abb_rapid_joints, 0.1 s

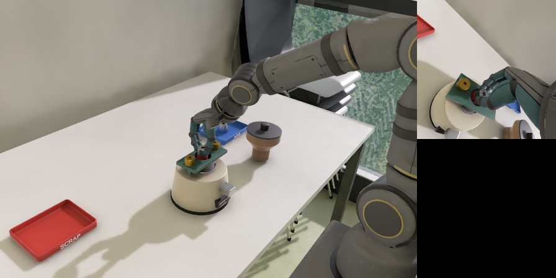R joints 12 -2 12 125 -20 23 29, 470 -7 879, -1 0 -100, 98 -22 -1, 15, tips 14 25 104, 20 52 105, 6 53 105. Torso joints 421. Base. Camera 27 594 1334, 50 -71 -50, -79 -61 6
MoveAbsJ [11.5,-2.1,12.0,124.5,-19.5,22.8,28.9], vmax, fine, tool0;
g_MoveTo 14.7;
Set_thumb [13.9,25.1,104.3];
Set_index [19.6,51.5,105.3];
Set_middle [5.5,53.4,105.1];
Set_torso [421.3];
Set_base [0.0,0.0,0.0];

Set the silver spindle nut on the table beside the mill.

MoveAbsJ [10.4,-1.4,4.8,123.8,17.0,22.2,-24.2], vmax, fine, tool0;
g_MoveTo 0.5;
Set_thumb [12.9,43.1,98.3];
Set_index [17.9,41.2,101.6];
Set_middle [5.1,43.9,101.3];
Set_base [-0.1,0.0,0.0];
